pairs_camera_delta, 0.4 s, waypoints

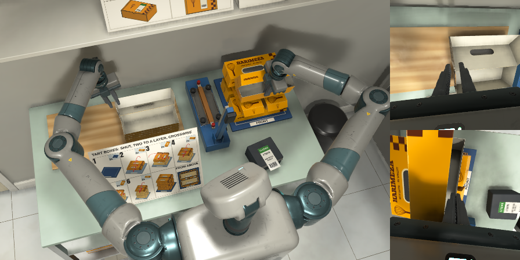R 304 -159 1647, -7 35 93, 26 91 -32, 1. L -344 -115 1650, 13 43 90, 92 -39 5, 22. Base. Camera 1578, 3 -48 -88

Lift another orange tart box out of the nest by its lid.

R: position x=-1 y=+2 z=+10 rotation rx=+0.0 ry=+0.0 rz=-0.1 grip=-1 | L: position x=+0 y=+1 z=+9 rotation rx=-0.5 ry=-0.5 rz=+0.2 | base forward=+0 left=+0 turn_left=+0.0
